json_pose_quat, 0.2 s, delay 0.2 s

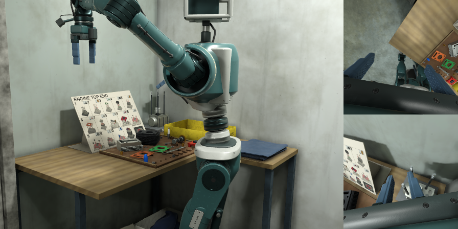R 421 -715 1101, 76 15 -63, 20 -98 0, 30. L 430 231 1283, 0 0 -100, 0 -100 0, 110. Base. Camera -190 1443 1330, 23 -96 -18, -97 -24 2
{"right": {"position": [0.421, -0.715, 1.101], "rotation": [0.043, -0.898, -0.090, -0.429], "gripper": 0.030}, "left": {"position": [0.430, 0.231, 1.283], "rotation": [0.000, 1.000, 0.001, 0.000], "gripper": 0.110}, "base": [0.000, 0.000, 0.000]}

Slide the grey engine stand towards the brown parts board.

{"right": {"position": [0.420, -0.715, 1.077], "rotation": [0.041, -0.898, -0.086, -0.429], "gripper": 0.015}}
